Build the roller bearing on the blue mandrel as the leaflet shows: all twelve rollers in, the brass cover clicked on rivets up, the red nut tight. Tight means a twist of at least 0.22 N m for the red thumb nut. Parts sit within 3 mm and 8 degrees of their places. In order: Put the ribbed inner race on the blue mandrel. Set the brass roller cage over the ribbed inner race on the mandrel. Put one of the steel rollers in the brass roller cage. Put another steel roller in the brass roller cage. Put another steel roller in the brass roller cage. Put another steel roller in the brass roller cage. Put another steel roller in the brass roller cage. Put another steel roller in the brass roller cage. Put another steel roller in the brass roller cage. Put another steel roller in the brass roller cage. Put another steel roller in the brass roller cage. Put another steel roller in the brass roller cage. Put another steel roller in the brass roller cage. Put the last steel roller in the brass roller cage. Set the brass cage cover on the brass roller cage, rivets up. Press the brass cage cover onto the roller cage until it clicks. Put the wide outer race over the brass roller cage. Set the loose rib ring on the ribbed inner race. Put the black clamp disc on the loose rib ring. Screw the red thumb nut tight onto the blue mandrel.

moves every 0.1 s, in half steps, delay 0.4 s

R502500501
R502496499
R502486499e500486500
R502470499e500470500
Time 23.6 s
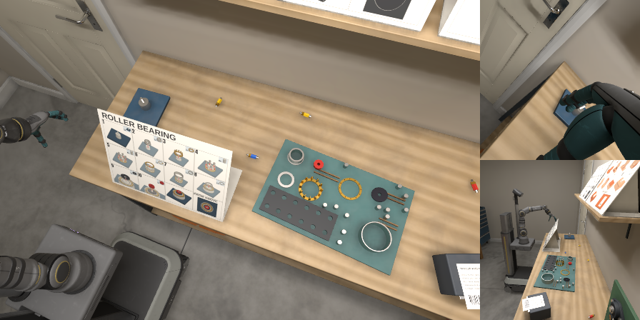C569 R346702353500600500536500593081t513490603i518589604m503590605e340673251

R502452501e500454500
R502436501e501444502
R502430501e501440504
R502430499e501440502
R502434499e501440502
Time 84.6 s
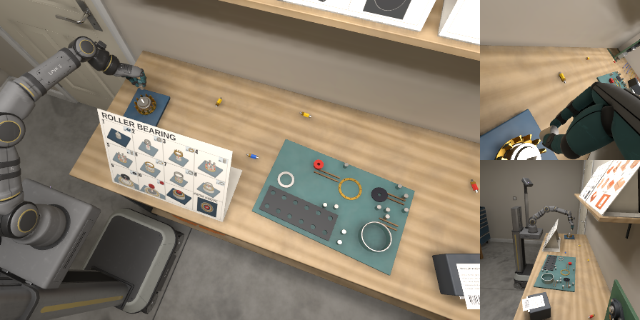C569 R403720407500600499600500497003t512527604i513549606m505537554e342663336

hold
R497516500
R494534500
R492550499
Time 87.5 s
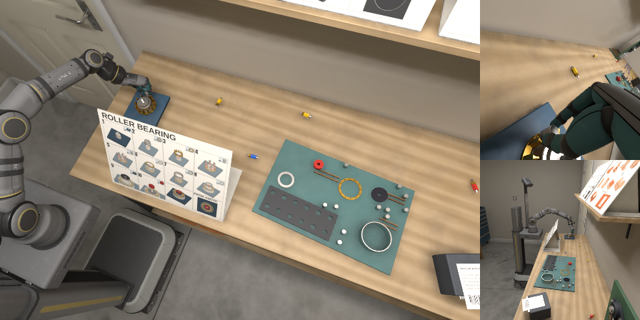C569 R402734408504600499600496497004t513527604i513549606m505537554e340666339

hold
Rt500506499i501494498
R502498499t500502500i500498500
R500496500t500499500i500501500
R500492500i500501500
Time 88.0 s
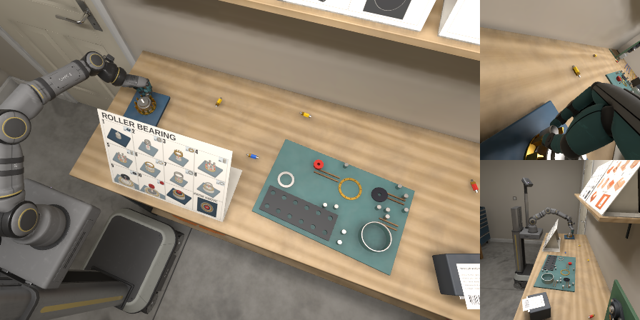C569 R402735408504600500600496497004t513527604i513549606m505537554e340667339

R500474500t500498499i500502499
R502452499t500498500i499503500
R508420493501498502500t500494500i499507500m500500501
R515396484500496503500i499508499m500500502
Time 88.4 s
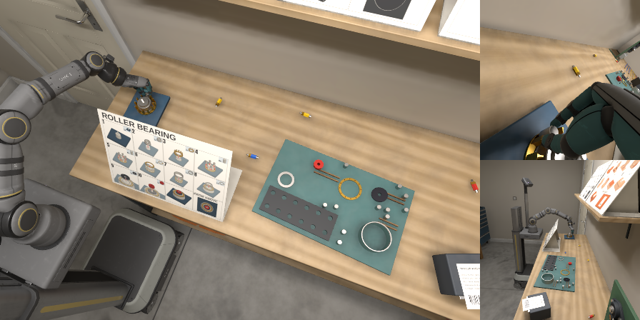C569 R402735408504600500600496497006t513526605i513550606m505537554e340667339

R536388459t500497500i500505499m500499506
R559394431498494504500t501500500
R582414402500494506500t500501500m500500503
R595436386m500500502
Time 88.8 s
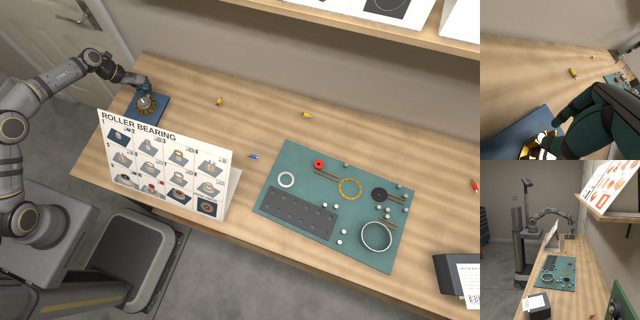C569 R402728408504600500600496498011t513522604i512555606m505537555e340663337

R595452384501496504500i500499500m500500502
R587464393500496503500
R572472412
R556480433m500501501
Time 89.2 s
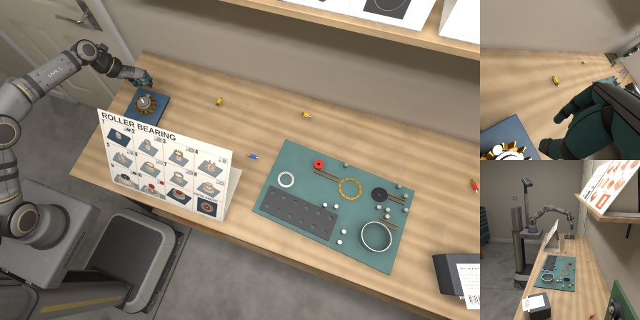C569 R410713398502600500600498501014t513521604i513558605m505536560e343654328

R537488457
hold
hold
hold
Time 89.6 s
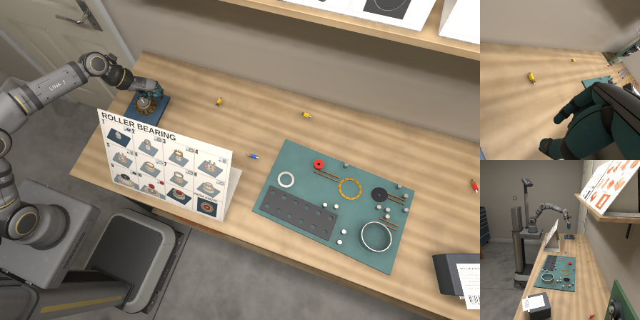C569 R422707383500600500600500503014t513521604i513558605m505536561e346649319

hold
hold
B500498500
B500493500
